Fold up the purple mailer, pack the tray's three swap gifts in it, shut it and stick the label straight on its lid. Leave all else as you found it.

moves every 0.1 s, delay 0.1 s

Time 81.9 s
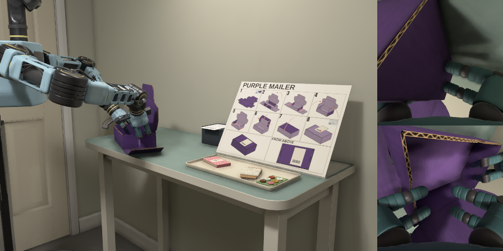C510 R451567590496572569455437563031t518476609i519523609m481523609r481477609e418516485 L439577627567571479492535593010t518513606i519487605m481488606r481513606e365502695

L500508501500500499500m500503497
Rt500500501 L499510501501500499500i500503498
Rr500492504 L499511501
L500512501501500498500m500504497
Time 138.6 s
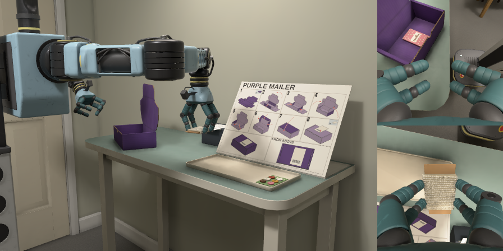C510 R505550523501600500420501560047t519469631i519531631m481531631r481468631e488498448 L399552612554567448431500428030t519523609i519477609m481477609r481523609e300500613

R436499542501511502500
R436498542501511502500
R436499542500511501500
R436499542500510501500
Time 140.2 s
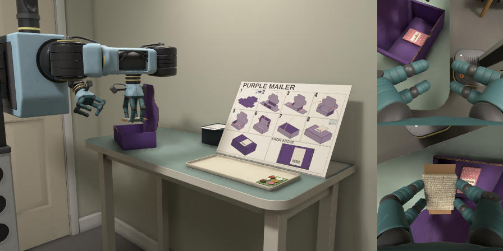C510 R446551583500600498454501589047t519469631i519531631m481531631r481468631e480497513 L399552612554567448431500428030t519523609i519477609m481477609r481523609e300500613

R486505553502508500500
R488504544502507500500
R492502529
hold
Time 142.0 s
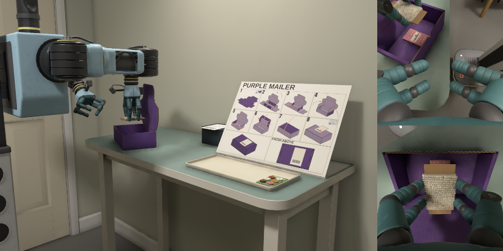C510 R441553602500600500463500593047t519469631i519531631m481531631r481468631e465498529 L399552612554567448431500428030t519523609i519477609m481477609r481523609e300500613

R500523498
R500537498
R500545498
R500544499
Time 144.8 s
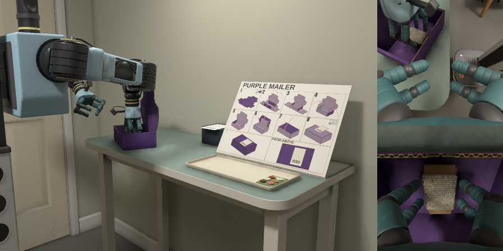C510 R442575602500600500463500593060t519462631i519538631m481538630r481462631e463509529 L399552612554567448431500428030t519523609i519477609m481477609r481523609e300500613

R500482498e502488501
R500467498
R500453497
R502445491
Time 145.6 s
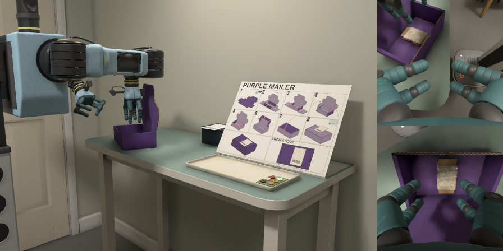C510 R444552593500600501462499592060t519462631i519538631m481538630r481462631e473498521 L399552612554567448431500428030t519523609i519477609m481477609r481523609e300500613

R517490429499496500500e541495446
R519494427499496500500e537496441
R522496427498495501500
R528498430498495501500
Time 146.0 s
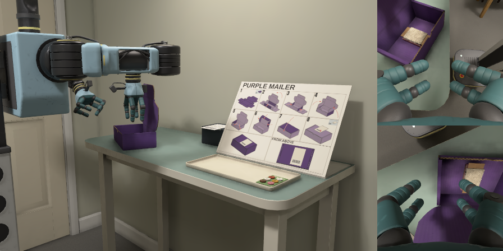C510 R450549571500600502458499591060t519462631i519538631m481538630r481462631e486496503 L399552612554567448431500428030t519523609i519477609m481477609r481523609e300500613

R536499434498495501500
R543501439498495500500
R550502444498494500500
R554503448499494500500
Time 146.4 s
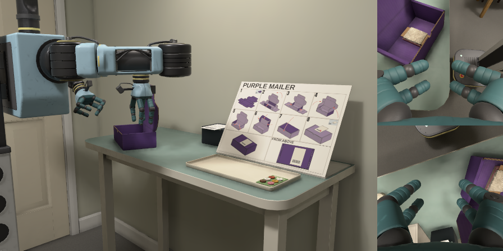C510 R462549552500600501452499588060t519462631i519538631m481538630r481462631e492497481 L399552612554567448431500428030t519523609i519477609m481477609r481523609e300500613

R557503450499494500500e500500436
R558503451499494500500e495499439
R558503451499494499500e491499444
R558504452499494499500e489500448
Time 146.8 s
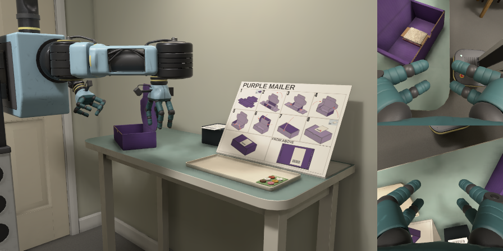C510 R480550537499600501447499585060t519462631i519538631m481538630r481462631e491497461 L399552612554567448431500428030t519523609i519477609m481477609r481523609e300500613

R559504452499494499500
R559503452499494499500
R559503452499494500500
R559503452499494499500
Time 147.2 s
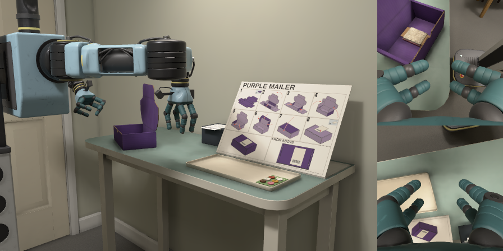C510 R496551524499600501442499581060t519462631i519538631m481538630r481462631e488498449 L399552612554567448431500428030t519523609i519477609m481477609r481523609e300500613

R559503451499494499500
R558504451499494499500
R558503451499494499500
R558504452500494499500
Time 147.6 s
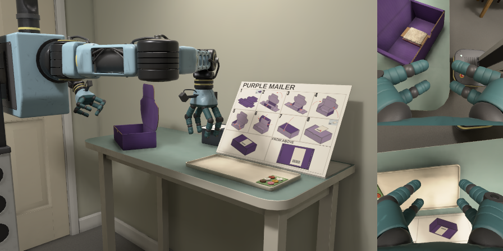C510 R517552508499600500436499577060t519462631i519538631m481538630r481462631e483498439 L399552612554567448431500428030t519523609i519477609m481477609r481523609e300500613

R558504452500495499500
R557505452500495499500
R556506453499495499500
R553509454499496499500
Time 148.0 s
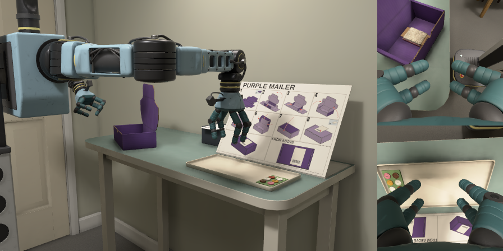C510 R533553495499600501432498573060t519462631i519538631m481538630r481462631e482498438 L399552612554567448431500428030t519523609i519477609m481477609r481523609e300500613

R549513456e506500509
R543515459
R536514464
R526512473
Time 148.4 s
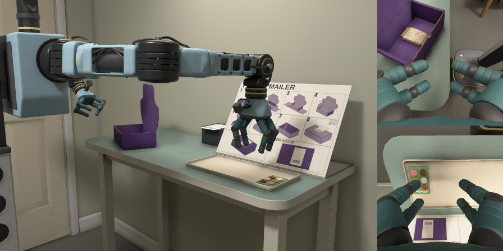C510 R550558481498600501430498571060t519462631i519538631m481538630r481462631e485499441 L399552612554567448431500428030t519523609i519477609m481477609r481523609e300499613

R515507483
hold
hold
hold
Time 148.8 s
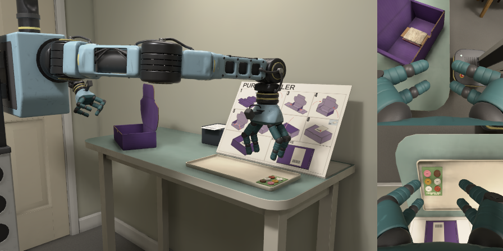C510 R554559477499600500430499571060t519462631i519538631m481538630r481462631e485499443 L399552612554567448431500428030t519523609i519477609m481477609r481523609e300499613

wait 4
R499499501
hold
hold
hold
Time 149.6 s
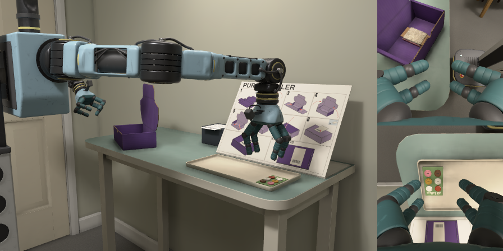C510 R554559477500600500430500571060t519462631i519538631m481538631r481462631e485499443 L399552612554567448431500428030t519523609i519477609m481477609r481523609e300499613

hold
Rt500499501i500502501m500501501r500499501
Rt500492502i500508502m500508502r500492502
Rt500482502i500518502m500518502r500482502
Rt500479500i500524500m500524500r500476500
Rt500481499i500521499m500521499r500479499
Rt500488498i500514498
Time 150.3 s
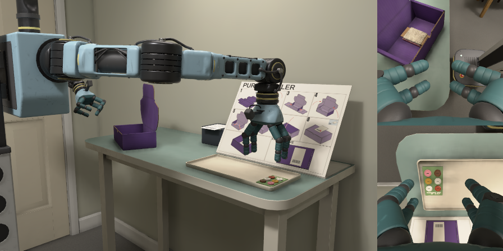C510 R554559477500600500430500571098t519443633i519556633m481556633r481444633e485499443 L399552612554567448431500428030t519523609i519477609m481477609r481523609e300499613

hold
Ri500502499
hold
R499501500t500512500i500488500m500488500r500511500
R499504500i500488500r500512500
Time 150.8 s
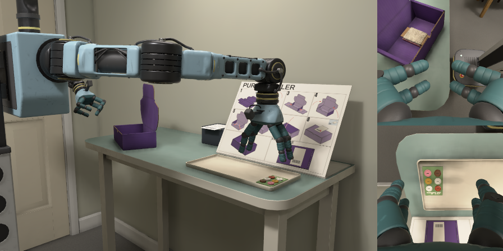C510 R554559477500600500430500571112t519434631i519566631m481566631r481434631e485499443 L399552612554567448431500428030t519523609i519477609m481477609r481523609e300499613

R499508501t500511500i500489500
R499509501t500511500i500490499m500490499r500509499
R499510501t500511497i500490499m500490499r500510499
R499510501t500511494i500489497m500489497r500510498
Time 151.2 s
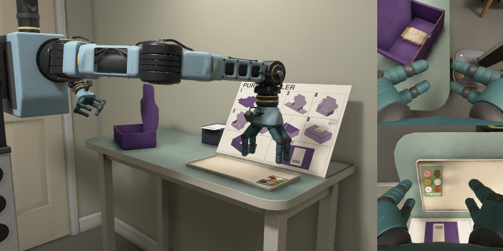C510 R554562477499600500430500571085t519450631i519551631m481551631r481448632e486500443 L399552612554567448431500428030t519523609i519477609m481477609r481523609e300499613

R499510501t500511487i500489489m500488489r500511491
R500510501t500506491i500493493m500493493r500511488
R500510501t500505493i500495491m500495491r500506491
R500510501t500500499i500497497m500498497r500503496
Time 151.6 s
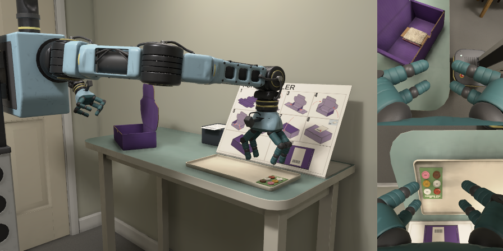C510 R554565478499600500430500571061t519463621i519540625m481540625r481460625e486501444 L399552612554567448431500428030t519523609i519477609m481477609r481523609e300499613

R499510501t500504499i500493499m500493499r500505501
R499510501t500500499i500498497m500498497r500502497
R499510501t500504499i500495499m500495499r500505499
R500511501t500506498i500491498m500491498r500509497
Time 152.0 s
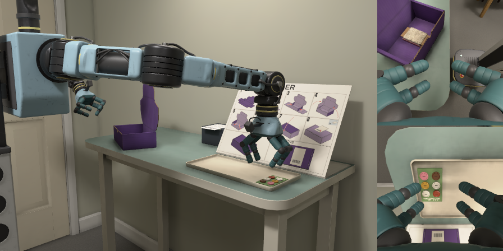C510 R554568478499600500430500571054t519465619i519535621m481535621r481465621e486502445 L399552612554567448431500428030t519523609i519477609m481477609r481523609e300499613

R500511501t500499500i500501498m500501498r500499498
R500510501
R499509501
R499508501r500497500
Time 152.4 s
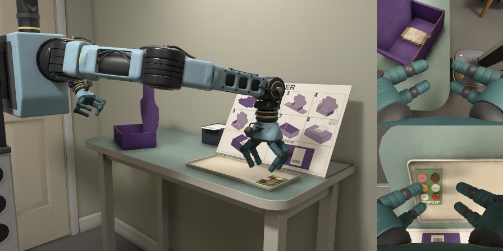C510 R554572479499600500430500571051t519466618i519533619m481533619r481467619e487503446 L399552612554567448431500428030t519523609i519477609m481477609r481523609e300499613

R499508501
R499508501i500501500
R500509501
R499510500
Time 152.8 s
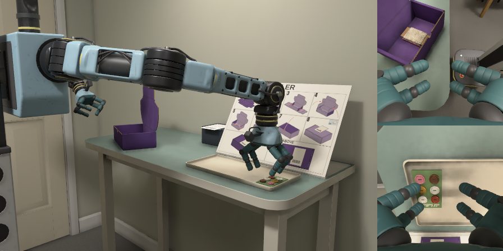C510 R554575479499600500430500571055t519464618i519535618m481536618r481465618e487504447 L399552612554567448431500428030t519523609i519477609m481477609r481523609e300499613

R499510500
R499509500
R499507500
hold
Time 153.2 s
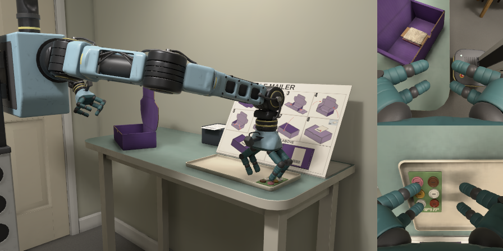C510 R554578479499600500430500571055t519464618i519536618m481536618r481465619e487505448 L399552612554567448431500428030t519523609i519477609m481477609r481523609e300499613

R499503500
hold
hold
hold
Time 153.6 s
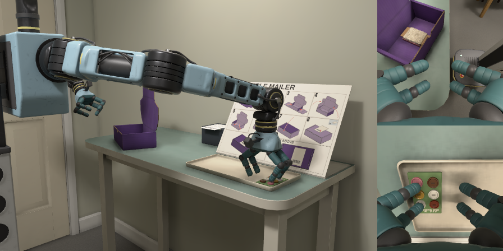C510 R554579479500600499430501571056t519464618i519536618m481536618r481464618e487505448 L399552612554567448431500428030t519523609i519477609m481477609r481523609e300499613

R498501500r500499500
R496501502
R494501505
R492501507
R491501508
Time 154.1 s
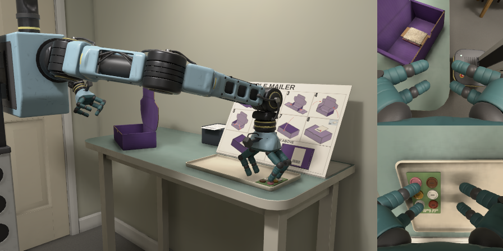C510 R554579480500600499430501571056t519464618i519536618m481536618r481464618e487505447 L399552612554567448431500428030t519523609i519477609m481477609r481523609e300499613

R493501506r500499501
R494501505
R496498502
R498496501
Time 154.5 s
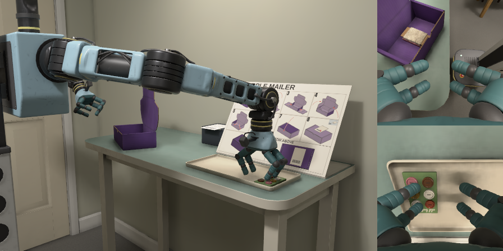C510 R552579482500600500430501571056t519464618i519536618m481536618r481463619e487505446 L399552612554567448431500428030t519523609i519477609m481477609r481523609e300499613

R502493496
R506492492r500501500
R510493488
R511496487
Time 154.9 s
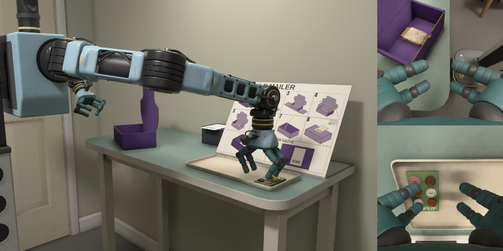C510 R553577481500600500430500571056t519464618i519536618m481536618r481463619e487504446 L399552612554567448431500428030t519523609i519477609m481477609r481523609e300499613

R509499490
R505500494
hold
hold
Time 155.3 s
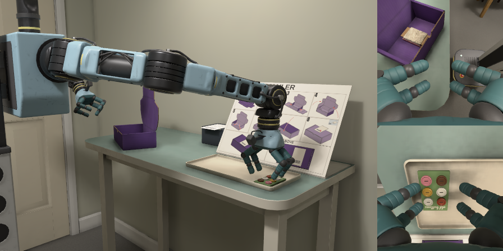C510 R556577478499600500430499571056t519464618i519536618m481536618r481464619e487505448 L399552612554567448431500428030t519523609i519477609m481477609r481523609e300499613

hold
R499500500
R500502500
R501505498
R502507497
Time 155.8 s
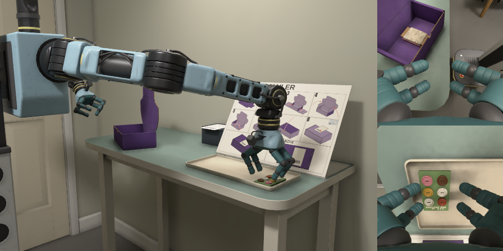C510 R556577478500600500430500571056t519464618i519536618m481536618r481464619e487505448 L399552612554567448431500428030t519523609i519477609m481477609r481523609e300499613

R501507497
R500506498e502499504
R497504501
R495501504
